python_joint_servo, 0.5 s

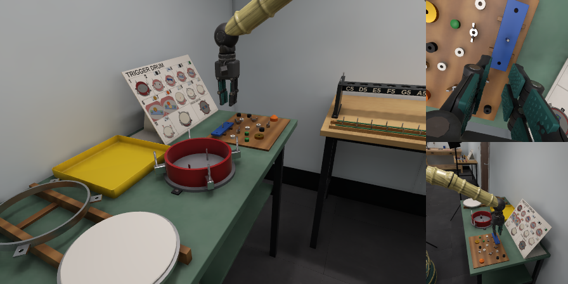R joints 135 17 -1 75 -13 -58 -93, 876 -419 119, 0 0 -100, 100 -5 0, 26. Torso joints 527. Base. Camera 491 482 417, 41 -80 -44, -90 -43 -6
arm.servo_j([2.350, 0.288, -0.013, 1.317, -0.220, -1.020, -1.619])
arm.gripper.move(0.026)
torso.move(0.527)
base.move(0.000, 0.000, 0.000)

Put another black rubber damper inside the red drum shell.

arm.servo_j([2.274, 0.404, -0.046, 1.153, -0.244, -1.085, -1.747])
torso.move(0.528)
